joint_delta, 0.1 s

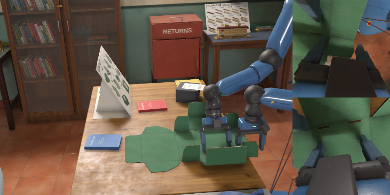R joints -21 18 62 30 -70 -77, 498 61 20, 0 51 -86, 100 0 0, 94. L joints -17 -6 101 0 -96 -73, 383 120 48, 0 0 -100, -100 1 0, 82. Torso joints 757. Base. Camera 830 1241 788, -4 -91 -41, -100 6 -4

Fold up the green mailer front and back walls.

R498502487499509497501 L505515490500495495500 B500500500
